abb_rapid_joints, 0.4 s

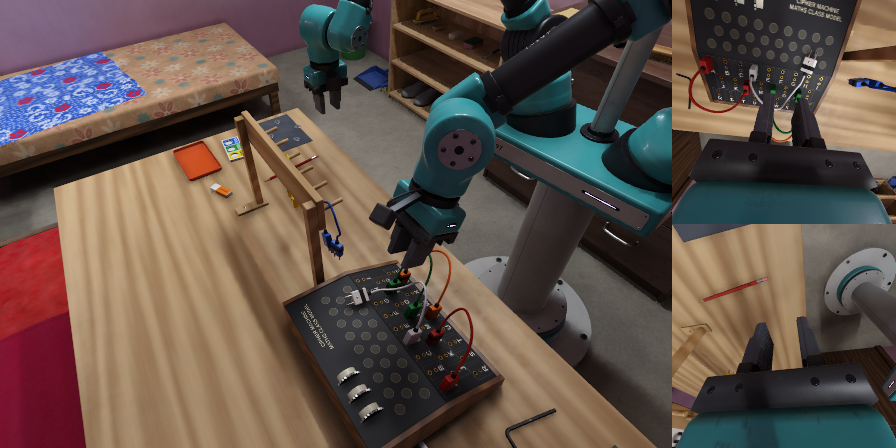R joints 15 23 118 -32 38 -73, 505 -449 163, 0 0 -100, -99 12 0, 32. L joints -20 44 95 -42 35 43, 727 69 214, 33 -4 -94, -12 -99 0, 24. Camera 1038 347 689, -39 -59 -71, -80 60 -5
T_ROB_R: MoveAbsJ [14.8,23.1,117.6,-32.2,38.3,-72.9], vmax, fine, tool0;
T_ROB_R: g_MoveTo 32.2;
T_ROB_L: MoveAbsJ [-19.7,44.0,94.6,-41.6,35.2,42.6], vmax, fine, tool0;
T_ROB_L: g_MoveTo 24.1;

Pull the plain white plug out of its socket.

T_ROB_R: MoveAbsJ [14.8,23.1,117.6,-32.3,38.3,-72.8], vmax, fine, tool0;
T_ROB_L: MoveAbsJ [-15.2,36.9,110.3,-52.2,27.4,50.9], vmax, fine, tool0;
